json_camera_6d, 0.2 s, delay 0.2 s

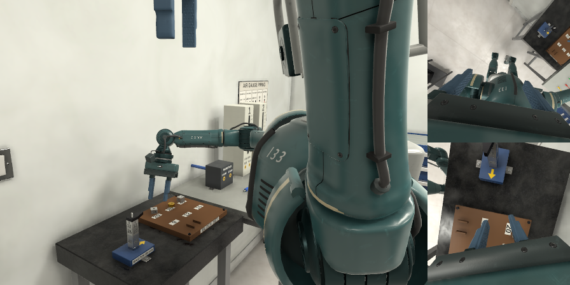R -195 190 1042, -12 99 -7, -99 -11 13, 42. L -47 -147 404, -1 97 23, 15 -22 96, 110. Base. Camera 1389, 1 -97 -22
{"right": {"position": [-0.195, 0.190, 1.042], "rotation": [-0.124, -0.085, -0.989, -0.985, -0.109, 0.133], "gripper": 0.042}, "left": {"position": [-0.047, -0.147, 0.404], "rotation": [-0.989, -0.046, 0.143, 0.149, -0.221, 0.964], "gripper": 0.110}, "base": [0.000, 0.000, 0.000]}

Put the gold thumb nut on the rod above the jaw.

{"right": {"position": [-0.178, 0.200, 1.130], "rotation": [0.102, 0.122, -0.987, -0.994, -0.024, -0.105], "gripper": 0.042}, "left": {"position": [-0.047, -0.147, 0.404], "rotation": [-0.989, -0.045, 0.143, 0.149, -0.221, 0.964], "gripper": 0.110}, "base": [0.000, 0.000, 0.000]}
